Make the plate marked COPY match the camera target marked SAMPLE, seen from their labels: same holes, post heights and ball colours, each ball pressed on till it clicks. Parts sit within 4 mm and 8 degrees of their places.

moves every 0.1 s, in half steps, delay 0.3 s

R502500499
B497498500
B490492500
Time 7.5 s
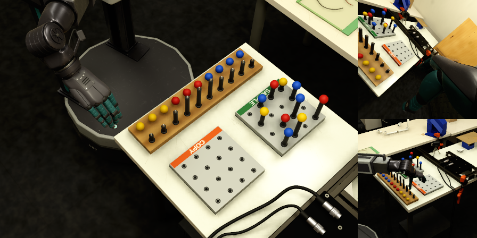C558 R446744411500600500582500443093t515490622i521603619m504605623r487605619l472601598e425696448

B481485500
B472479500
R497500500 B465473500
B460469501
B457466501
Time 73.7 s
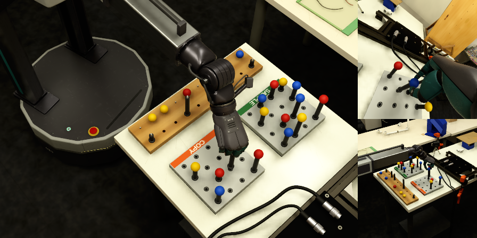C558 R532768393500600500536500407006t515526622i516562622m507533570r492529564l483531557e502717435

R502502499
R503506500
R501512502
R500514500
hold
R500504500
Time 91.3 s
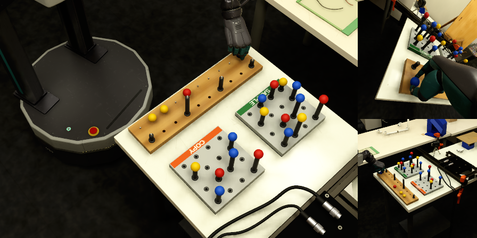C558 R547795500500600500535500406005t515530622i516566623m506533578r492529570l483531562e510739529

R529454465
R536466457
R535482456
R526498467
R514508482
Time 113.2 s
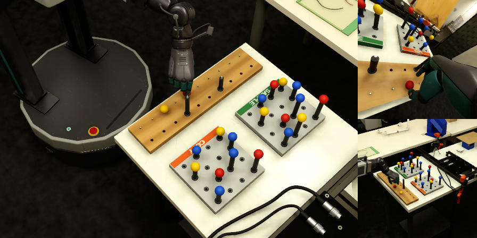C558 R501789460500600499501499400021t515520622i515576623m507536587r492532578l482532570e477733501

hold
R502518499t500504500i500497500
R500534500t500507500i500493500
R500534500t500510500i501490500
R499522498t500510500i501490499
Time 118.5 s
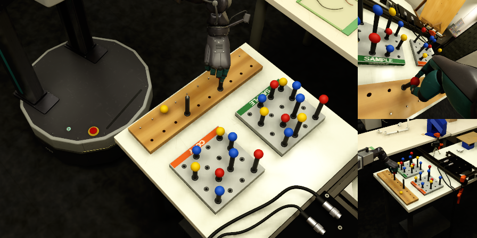C558 R528781466500600499501499400003t515530621i515564623m507533570r492529565l483531557e502727503

hold
hold
hold
R502494499t503526489i504474491
R499484496t503521492i504479494
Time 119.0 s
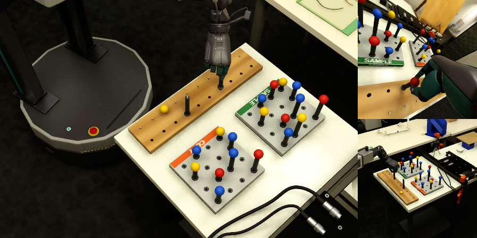C558 R528778466500600500501500400003t515530621i515564623m507533570r492529564l482531557e502725504

R497472482t503517494i499482495
R492464464t508514496i491486496
R485464434t509513496i496487496
R479468409t507512496i499488497
R477476396t503512496i500492498
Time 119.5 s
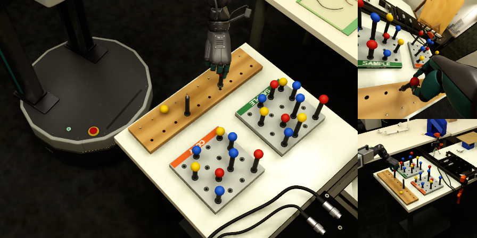C558 R528774464500600500501500400003t511531621i519565623m507533570r492529564l482531557e502722502

R478480393t500512496
R478486393t499511497i501493499
R477488396
R477494396
R480504399t500510497i501493499
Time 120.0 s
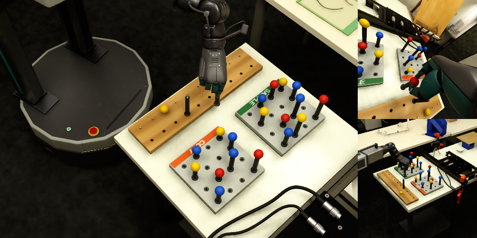C558 R523767439500600500501500400005t518529622i515564623m507533570r492529564l482531557e499715483

R482526417
R487546440
R492548469
R497538490t500510497
R499522498
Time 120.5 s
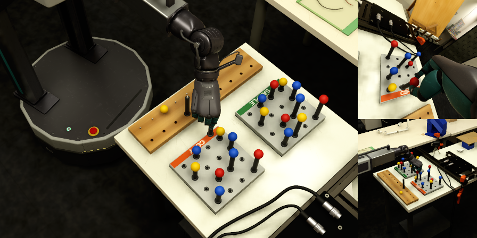C558 R517769414500600500502500400005t517528622i515564623m507533570r492529564l482531557e495716459

R500512500
hold
R502502499
hold
hold
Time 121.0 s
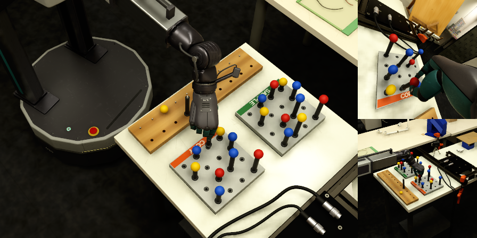C558 R517776412500600500501500400005t516529622i515564623m507533570r492529564l482531557e495723456

R500500500
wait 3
R498502501
R498504501t499510497
R498510501
R499512498
R499510498
hold
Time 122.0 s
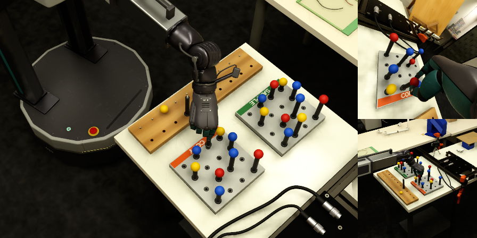C558 R516777412500600500501500400005t516529622i515564623m507533570r492529564l482531557e495724456

hold
hold
R503508500t500505499i500497500
R504516499t500500499i500499500r500500501
R503514498t500499500i500501500r500500501
Rr500500499
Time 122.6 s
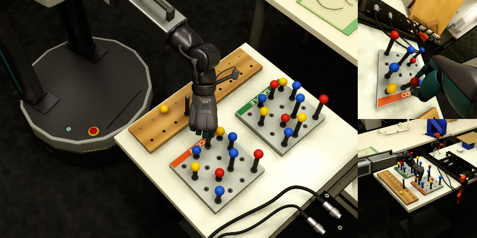C558 R516779412500600500501500400005t514529622i516565623m507533570r492529564l482531557e494726456

R500500500t501500500i500501500r500500499
R500498500t501499500i500502500m500500501r499500500
R500488500t500495500i499506500m500500502r500500501l500500501
R498478501t500492500i500510500m500500506r499501505l500500506
R486466512t500494500i500508500m500500508r500501506l500500509
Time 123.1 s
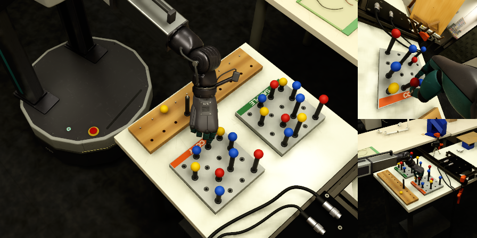C558 R517781412500600500501500400008t514527622i515566623m507533570r492529564l483531557e495728456

R473460527500504500500t500497500i500504500m499502507l500501510
R454466545500508500500m499502506r500501503l500501505
R440480557501510502500m499502505r500501503
R433490565501510502500m500501503r499501503l500501502
R432496566500510500500m500501503r499501503l500501502
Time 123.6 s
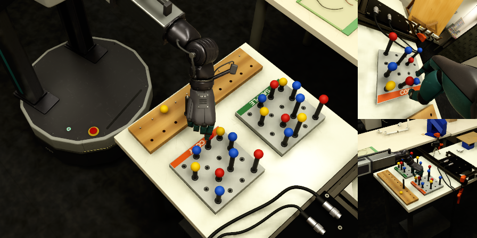C558 R514774415500600500500500400020t515520622i515575623m507533578r492530571l482531564e492722459

R432506566501510502500m500501503r499501503
R433516565501510502500m500501503l501500501
R440532560503510500500m500501503r500500502l501500501
R445546554503508500500
R459558539501506502500l500500501
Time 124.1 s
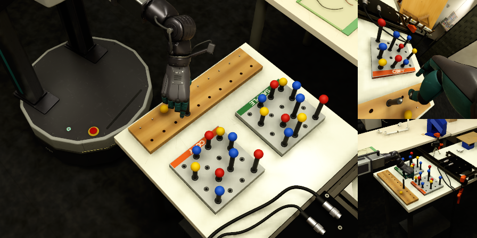C558 R496772432500600499491499400021t514519622i515575623m506535584r491531576l481533568e477719476

R475562523l500500501
R490552510
R497536502l501500501
R500520500
R502510499l500500501
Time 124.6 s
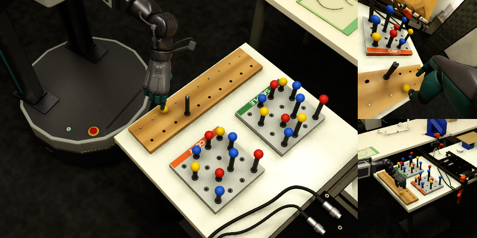C558 R484784444500600500485500401021t514519622i515575623m506536587r491532578l482532569e466729488

Rl500500501
R502504499
hold
hold
hold
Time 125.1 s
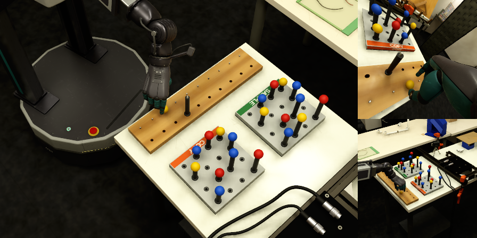C558 R483789445500600500485500401021t514519622i515575623m506536587r491532578l482532570e466733488

R499518498t501504500i500494500
R499532498t500507500i500491500
R500532500t500510500
R500522500t500510500i500493499
R500512500t500504500i500495499
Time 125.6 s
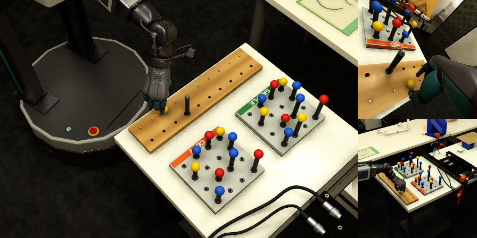C558 R483792445499600500485500401018t515521622i515572623m506536587r491532578l482532570e466734488

Rt500500499i500498500
Rt501504498i501494499m500499497r500499497l501500499
Rt501505498m500498496r500499496l501499496
Rm500498496l502499496
Rm500498496r500499496l501499496
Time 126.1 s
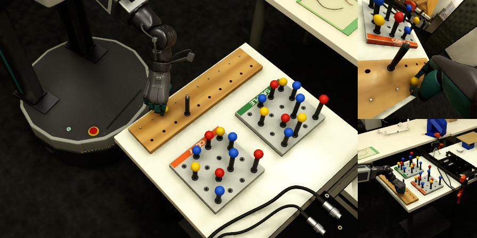C558 R483796445500600500485500401008t515528622i515566623m506536587r491532578l482532570e466738488

Rm500498496r500499496l501500497
Rm500499496r500499496l501500497
R502492499m500499496r500499496l501500497
R502482499r500499496
R503464498m500500497r500500496
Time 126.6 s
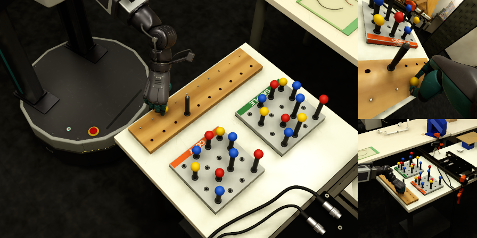C558 R483796445499600500485500401006t515528621i516565622m506533580r491530573l483531564e466739488

R505448497
R515430497500496500500
R527420496500490500500
R543424491500482500500
R556436489500476500500
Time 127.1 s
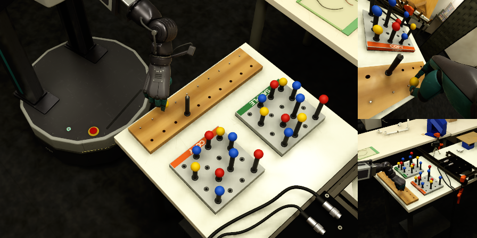C558 R484787445500600500485500401006t515528621i516565622m506533576r492529569l483531561e467732488

R561454489500474500500
R559470490500476500500
R543488491502484499500
R525500494500490497500
R510508497
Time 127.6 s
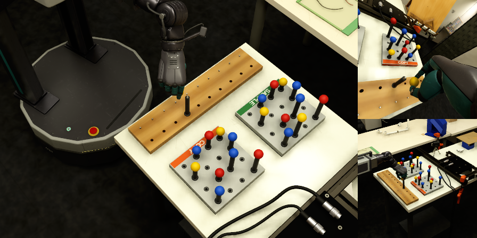C558 R497770443499600500504500400006t515528621i516565622m506533576r492529569l483531561e473718486

R503508498
R500506497500500500500
hold
R500502500
hold
